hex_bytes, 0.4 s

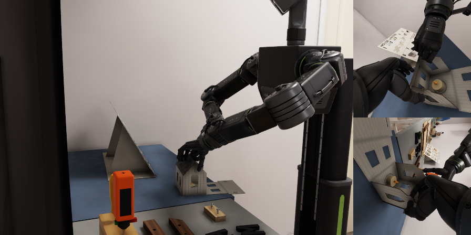R 55 389 1284, -76 64 -11, 14 0 -99, 1, tips 13 25 91, 17 38 89, 5 38 53, -9 35 47, -18 35 43. L 58 372 1196, -20 96 21, 66 29 -69, 61, tips 12 -2 104, 19 -75 105, 3 -77 105, -10 -77 102, -23 -77 91. Base. Camera 487, 0 17 99, 100 -1 0

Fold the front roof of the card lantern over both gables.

9687EA5957E87C37EEAF27EA7458187CF93B81E8007F384E80F7E483B8087E18437CF8197367528B3AD33CD8008008007F77EB7FD800800800800800800800800800800800800
